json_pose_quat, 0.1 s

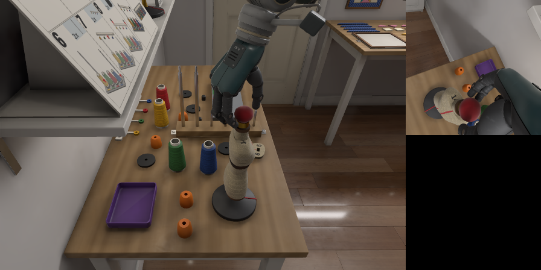R 467 -297 298, -23 -21 -95, 72 62 -31, 45, tips 15 17 125, 24 77 126, 6 76 125, -10 40 66, -22 39 60. Base. Camera 475 139 591, 13 -76 -63, -99 -16 -1
{"arm": {"position": [0.467, -0.297, 0.298], "rotation": [0.062, -0.411, -0.898, 0.145], "gripper": 0.045, "thumb": [0.015, 0.017, 0.125], "index": [0.024, 0.077, 0.126], "middle": [0.006, 0.076, 0.125], "ring": [-0.010, 0.040, 0.066], "little": [-0.022, 0.039, 0.060]}, "base": [0.000, 0.000, 0.000]}

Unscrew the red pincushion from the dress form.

{"arm": {"position": [0.468, -0.297, 0.298], "rotation": [0.062, -0.408, -0.899, 0.145], "gripper": 0.041, "thumb": [0.015, 0.020, 0.125], "index": [0.024, 0.073, 0.126], "middle": [0.006, 0.073, 0.125]}}
